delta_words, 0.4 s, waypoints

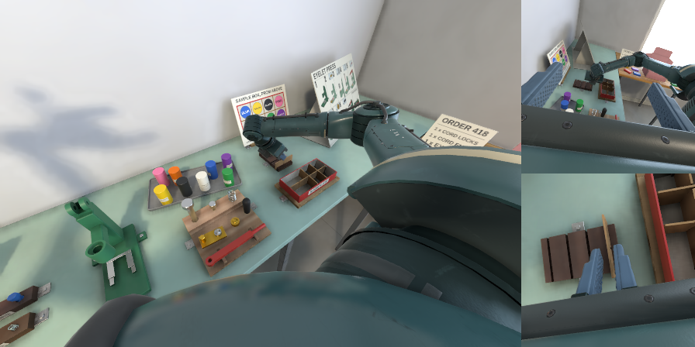R 79 445 549, 47 80 37, 62 0 -79, 16. L -399 36 210, 82 7 57, 58 -7 -82, 110. Base. Head -36 45. Camera 517, 0 70 71, 100 0 0

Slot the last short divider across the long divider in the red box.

R left 2 down 31 away 1 tipaway 1 cw 2 L right 0 B500500500
